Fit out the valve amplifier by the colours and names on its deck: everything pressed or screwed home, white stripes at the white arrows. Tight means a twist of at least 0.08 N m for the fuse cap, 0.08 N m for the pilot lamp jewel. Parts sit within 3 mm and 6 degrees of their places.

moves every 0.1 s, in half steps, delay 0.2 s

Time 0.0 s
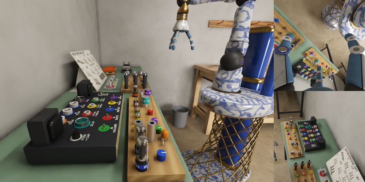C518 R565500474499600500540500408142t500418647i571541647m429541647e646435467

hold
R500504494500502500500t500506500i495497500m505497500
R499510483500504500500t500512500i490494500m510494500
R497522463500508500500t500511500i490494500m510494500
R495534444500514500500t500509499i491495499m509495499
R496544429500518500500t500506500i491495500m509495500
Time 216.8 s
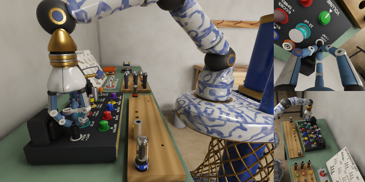C518 R457547338500600500544500410012t500486647i512507646m488507647e525460376

R500500500500382500500
R501500498500382500500
R502500501501384498500
R500500500500384500500
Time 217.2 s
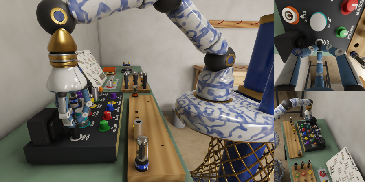C518 R457547338500600500594500466012t500486647i512507646m488507647e523460379

R500500500498388499500
R500506500498422499500
R500516500500468500500
R502516501
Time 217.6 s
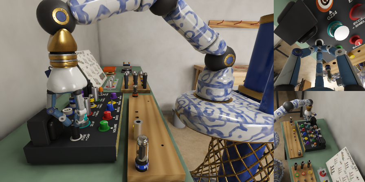C518 R457547338500600500587500550012t500486647i512507646m488507647e520462384

hold
Rm499501501
hold
R498510499500506500500i500501501
R498510499500540500500
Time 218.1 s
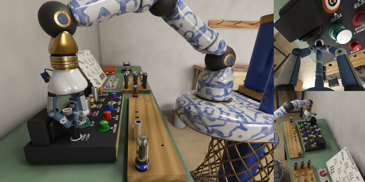C518 R457548338500600500585500553011t500486647i512506646m488506646e520462384

R499510502500584500500t500501500m499501501
R499510502500610500500i500502501
R499510502500616500500m498501501
R498510499502618501500m498501502
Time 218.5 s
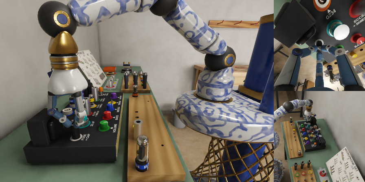C518 R457548338500600499599500515011t500486647i512506646m488507646e522461382

R500510500503618499500
R499510502500616500500
R499510502500618500500
R499510502503616499500i500503502m498501502
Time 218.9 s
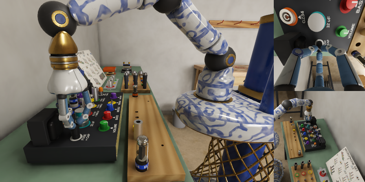C518 R457548338500600499576500435011t500486647i512506646m488507646e524460378

R500510500503618499500
R499510502502616501500
R499512502502616501500i500503501
R497512501502616501500
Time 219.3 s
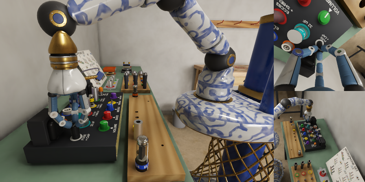C518 R457548338500600500511500401011t500486647i512507647m488507647e526460374

R497512501500618500500t500499500i501502501
R499512502500616500500m497500501
R499512502503618499500
R499512502503618499500
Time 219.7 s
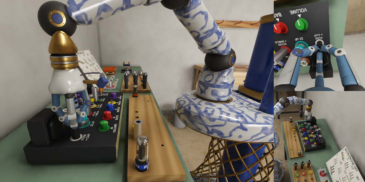C518 R457548338500600499425499434012t500486647i512507647m489507647e528460369

R499512502502618501500i500503501
R499510502500616500500
R499510502500616500500e509510471
R499510504503616499500e510514470
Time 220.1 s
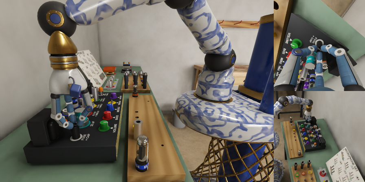C518 R457548337500600500400500504012t500486647i512507647m488507646e530460365

R499510502503616499500t500501500m497501502
R499510502500618500500
R499510502500616500500i501504501
R499510502502616501500m497502502
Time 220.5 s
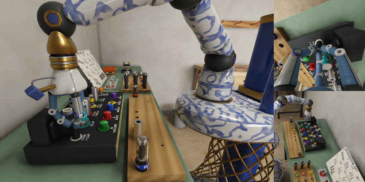C518 R457548337500600500438500578012t500485647i512506646m488506646e532462360

R500510500502614501500
R498508499500580500500
R497508503500534500500
Ri499500500m500499500
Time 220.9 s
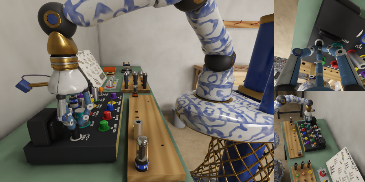C518 R457549337500600500524500597015t500487646i514509647m486508648e534464355

Rm501499499
R497506503t500497501m501500499
R497498503t500491500i505503499m496503498
R497490501t500488500i507504499m494504498
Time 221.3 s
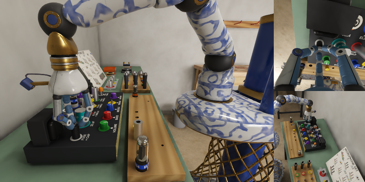C518 R457549337500600499531500595015t500487646i514509647m485508648e534464355

R500488500500488506500t500489500i506503499m495503499
R503492499501468515500t500497500i503500500
R504496499502460520500t500502500
R503498499504460520500i500499500
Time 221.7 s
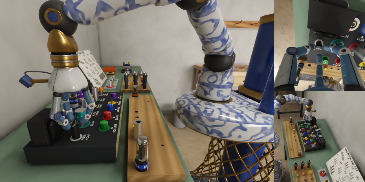C518 R457547338495600500520501598031t500475646i520512646m480511646e537461355

R503504499503472516500
R502514501
R500522500
R498524499
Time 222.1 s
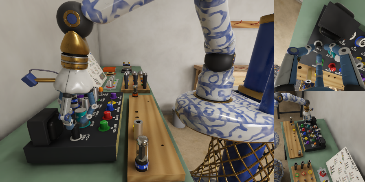C518 R457548337484599499500501600029t500478646i520511646m480511646e541457356

R500516500
hold
hold
Rt500501500i499500500m501500500
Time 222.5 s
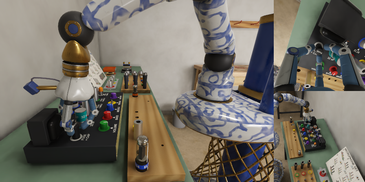C518 R457552337484599500500500600029t500478646i520511646m480511646e540458355

Rt500504500i496498500m503498500
hold
Rt500504500i496498500m503498500
Rt500504500i496498500m504498500
Rt500499500i496498500
Ri498499500m499500500
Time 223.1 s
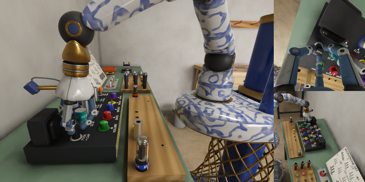C518 R457552337484599499500501600022t500481646i516510646m483510646e540458355

Rt500508496i491495495m508495495
Rt500517492i481489487m519489488
Rt500521490i476486483m525486484
Rm523487485
Rm523487485
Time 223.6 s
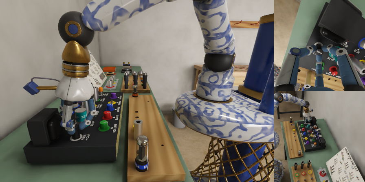C518 R457552337484599499500501600016t500484646i513508646m485508645e540458355

Rt500519490m524487485
Ri476486483m524487484
hold
Rt500520489i475485482m525486483
Rm526486483
Rt500521488i474485481m526486482
R501496503
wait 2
R501496503496532501500
R501496503489564501500
R501496503487578500500e509512478
R499496502489574501500t500521488i472489481m524484483
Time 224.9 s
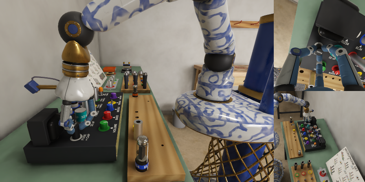C518 R457552337485599499523504597016t500484646i515505646m487510645e541459353

R499494502494544500500i470491481m522483484
R499494502497516501500i469492481m520481484
hold
Ri469494481m520479484
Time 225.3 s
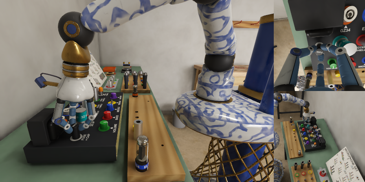C518 R457552337485599499554509583015t500484645i515503645m490512645e542461351

R499494502500504500500
R499494502497518501500i468495481m519478484
R501494503496530501500
R501494503496524501500i469496481m520477482
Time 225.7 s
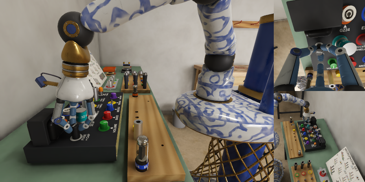C518 R457552337485599500557509582015t500484645i515504645m489511645e542461350

hold
Rt501522487i469498481m519476482
hold
R500496500499504502500
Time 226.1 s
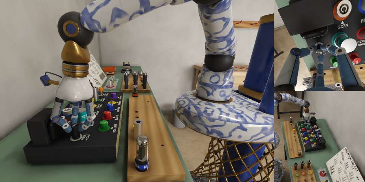C518 R457552338485599500567511573015t500484646i514504645m488511645e543461349

R502496501497518501500t501522487i469499481m519475482
R502494501496530501500
R502496501496524501500
Rt501522487i468500481m518472481
hold
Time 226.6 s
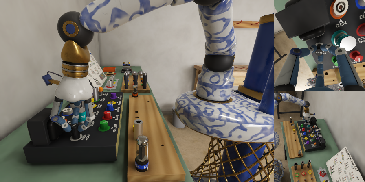C518 R457552338485599500575511565015t500484646i514504645m488512645e543462349

Rt501522487i468501482m517470481
Rt501517491i474499486m516478486
Rt500506498i492499497m506493497
Rt500499500i500501500m499500500
Rt500499500i500501500m498500500
Rt500499499i500502499m498500500
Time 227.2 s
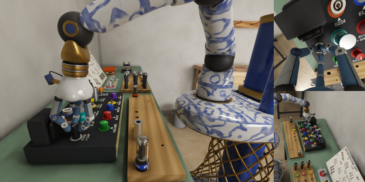C518 R457552338485599500577512562016t500484646i514503645m488513645e543462349

Rt500499499i500502499m498500500
R500498500
hold
Rm501500500
Rm501500500
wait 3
R500484500t500498500i502501500m498501500
R504466501500498500500t500494501i506505501m493501501
